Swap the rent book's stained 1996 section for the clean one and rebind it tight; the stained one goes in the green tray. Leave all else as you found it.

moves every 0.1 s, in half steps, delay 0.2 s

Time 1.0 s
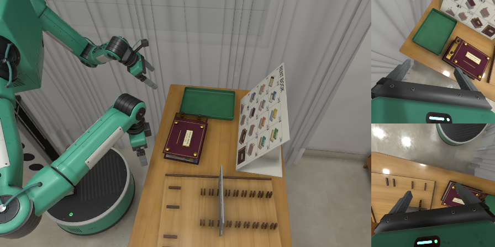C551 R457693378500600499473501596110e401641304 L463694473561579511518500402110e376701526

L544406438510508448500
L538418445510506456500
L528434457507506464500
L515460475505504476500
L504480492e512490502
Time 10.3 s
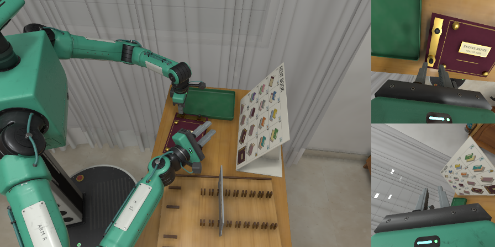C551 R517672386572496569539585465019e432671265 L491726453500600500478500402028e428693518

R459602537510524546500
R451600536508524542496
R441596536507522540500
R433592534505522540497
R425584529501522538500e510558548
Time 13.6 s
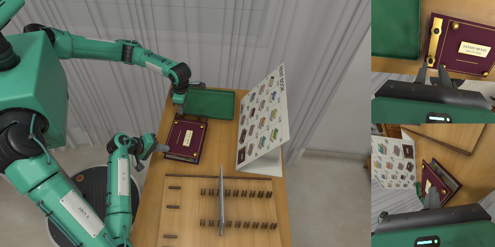C551 R477728403576557531447582478000e442705294 L491727453500600500478500403028e428692519

R498498500
hold
hold
R500500502 L498500502
R516506511 L502514508500500502500
R533514519500502500500 L504530512
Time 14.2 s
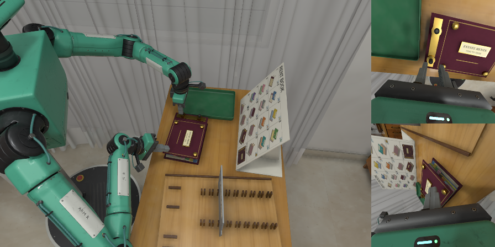C551 R477728403576557531447582478000e442705294 L491727453500600500478500403028e429687521

R545522528502502498500 L502536510
R545524530 L500532504498500500472
R533522519 L498518500
R516518511
R504516502
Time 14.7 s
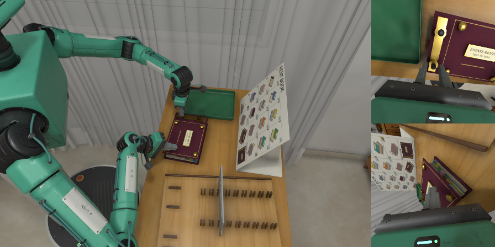C551 R486733408577556531447583480000e444707299 L492734455499600500478500403028e428690521

R498516500
R498510500
hold
hold
L496484502
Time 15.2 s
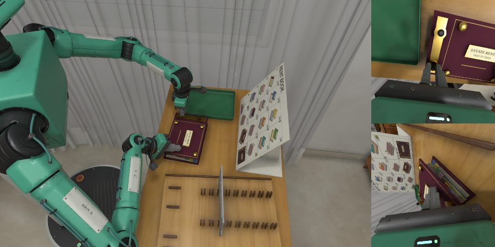C551 R488737409577556531448583480000e444708300 L492734455499600499478499403012e427690521

L498470502
L498460500
L502466500
L522482497
L546496494
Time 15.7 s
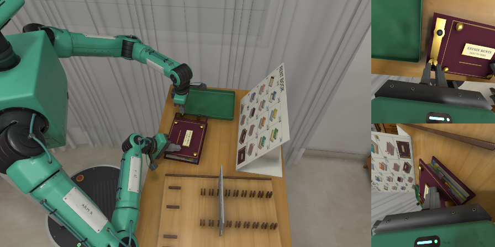C551 R488737410577556531448583480000e444708300 L491729455499600499478499403012e428689522

L570502489e540480455
L587504487502502498500e546472446
L595504485
L597506485
L595512485
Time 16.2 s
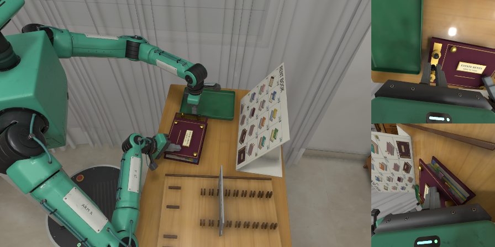C551 R488737410577556531448583480000e444708300 L508729453499600500477500403012e436684513

L587524487
L556552492
L524576497
L504582502
L500568502
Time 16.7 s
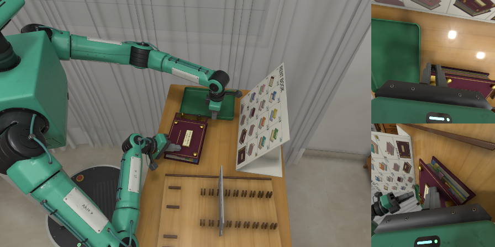C551 R488737410577556531448583480000e444708300 L529738449499600500477500403012e446679493

L498550500
L496530500498500498513
L496514502
L498504504500500500500
L498498502
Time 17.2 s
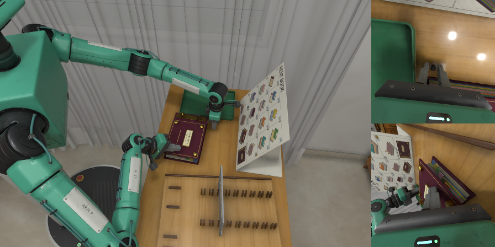C551 R488737410577556531448583480000e444708300 L529752449500600500477499403025e445685488

hold
hold
hold
L498476500
L498452500e508478510
L498428502e509466518
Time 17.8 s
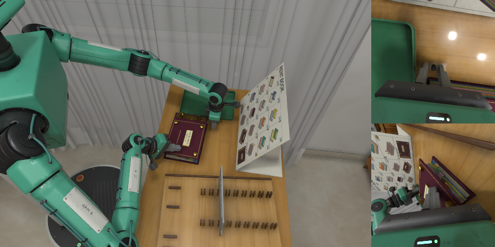C551 R488737410577556531448583480000e444708300 L529752450499600500477500403025e445685488

L496416502
L482412501
L464422503500500500503
L440448504
L422472505
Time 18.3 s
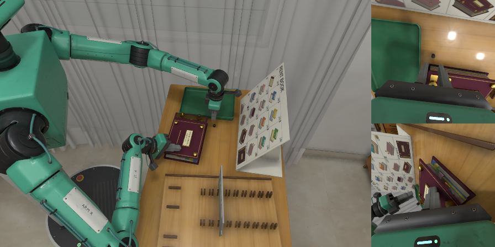C551 R488737410577556531448583480000e444708300 L527732450500600500477500403025e446679494

L428490505
L446494504
L470496501
L488498500
hold
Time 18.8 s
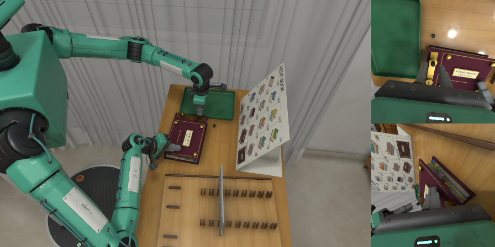C551 R488737410577556531448583480000e444708300 L511727450500600500477500403028e440682508

hold
L496516502e500502500
L496532502e498508500
Re506496502 L496538502
L498532502
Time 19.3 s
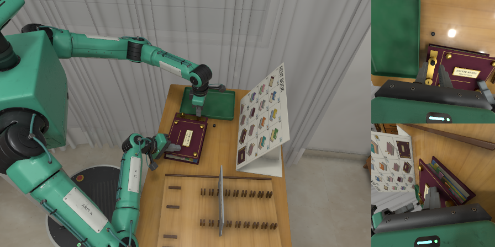C551 R488737410577556531448583480000e444708300 L511729450500600500477500403028e439683509

L498520502
hold
L498498500
L498498500500500500472
hold
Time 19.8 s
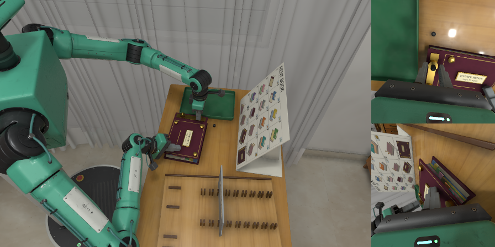C551 R488737410577556531448583480000e444707300 L511735450500600500477500403028e438685508

hold
hold
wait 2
L498484500
L498470500
L498460500
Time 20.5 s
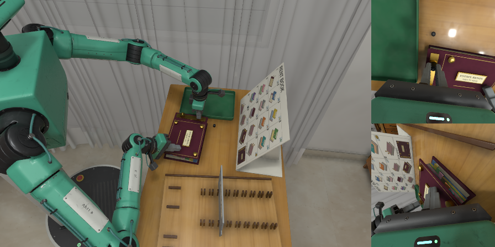C551 R488737410577556531448583480000e444707300 L511735450500600500477500403012e438685508

L500464498
L518484491
L543500478
L563512462
L570524456
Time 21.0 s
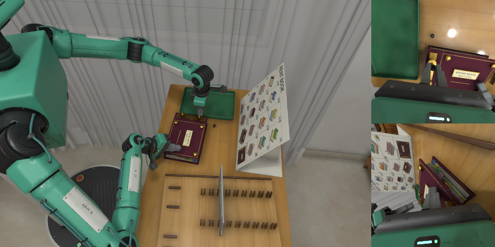C551 R488737410577556531448583480000e444707300 L514728449499600500477500403012e440682507

L551552468
L527580483
L508588496
L500574500
L496552502
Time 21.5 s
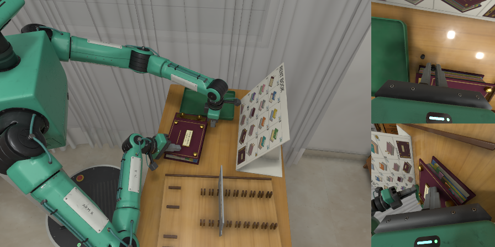C551 R488737410577556531448583480000e445707300 L527742441499600500477500403012e446681488

L496532502500500498513
L498514502
hold
L498498502
hold
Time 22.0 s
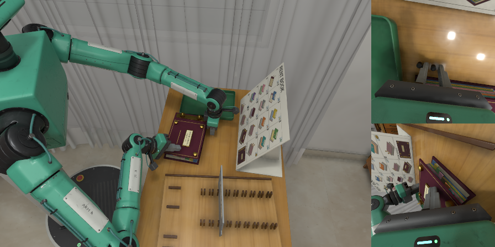C551 R488737410577556531448583480000e444707300 L527752441500600500477500403025e445686485

hold
L498470502e506484506
L498438502e509472516
L496408502e511464522
L492400502500506500503e511462522
L490424506500538500500
L486462507500574502503
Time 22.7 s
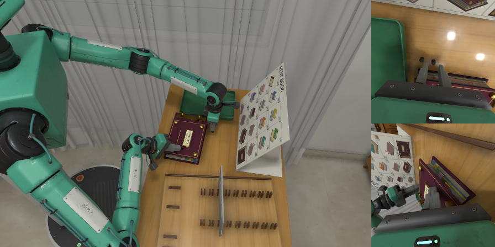C551 R488737410577556531448583480000e444707300 L526741441500600500477500403025e446682489

L484486511500598502500
L484492511498612500503
L482496511498616500500e497486526
L480496511500618500504e499484524
L478496511500618500500e497488524
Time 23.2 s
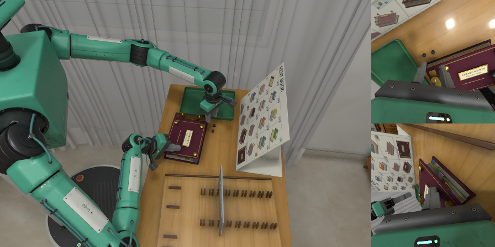C551 R488737410577556531448583480000e444707300 L523731443500600500421500439034e446677496

L478498513500618500500e495490526
L480498513498618500500e495488526
L480498511498618500500
L480496511500618500500
L478496511500618500500
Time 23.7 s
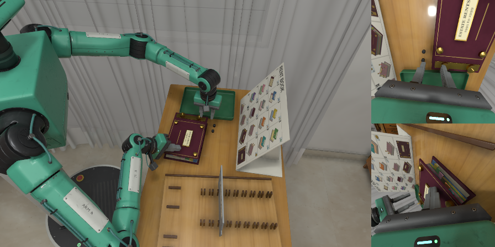C551 R488737410577556531448583480000e444708300 L518730446500600500409500541038e445673503

L480496511500618500500
L480498513500616500500e495486520
L480498511498610500500e497486518
L482498511498598500500e497488516
L486496507500576500500
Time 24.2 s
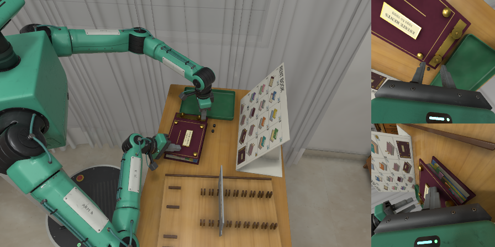C551 R488737410577556531448583480000e444707300 L513730449500600500494500600038e443670510

L490496506500552500500
L494498502500526500500
hold
hold
hold
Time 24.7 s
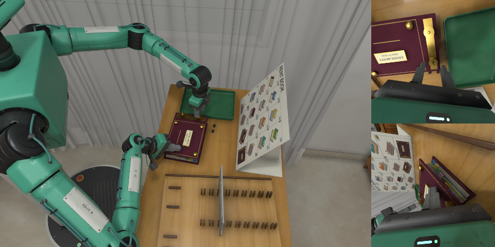C551 R488737410577556531448583480000e444707300 L510730450500600500552500586038e442668513

L498516502498500500497
L500532502498500498497
L500538502
L498532500
L496520500
